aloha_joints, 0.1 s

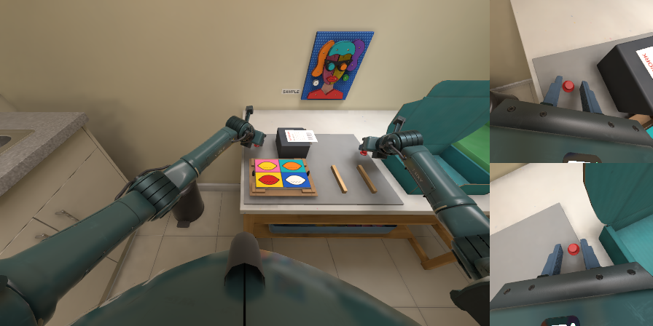R joints 35 43 -19 70 -147 54 18, 638 -496 44, 68 -20 -70, -26 -97 2, 35. L joints 57 -5 -48 46 -148 48 7, 693 -53 43, 61 -36 -71, -51 -86 0, 35. Torso joints 372. Base. Head 0 46. Camera 110 0 501, 70 0 -72, 0 -100 0
[0.999, -0.079, -0.840, 0.799, -2.587, 0.839, 0.126, 0.32, 0.602, 0.750, -0.329, 1.216, -2.572, 0.934, 0.306, 0.32, 0.372, 0.000, 0.000, 0.000, -0.001, 0.799]

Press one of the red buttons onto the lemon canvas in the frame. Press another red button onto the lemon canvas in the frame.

[1.026, -0.086, -0.910, 0.726, -2.529, 0.774, 0.132, 0.32, 0.611, 0.734, -0.338, 1.171, -2.566, 0.900, 0.281, 0.00, 0.371, 0.000, 0.000, 0.000, -0.001, 0.798]
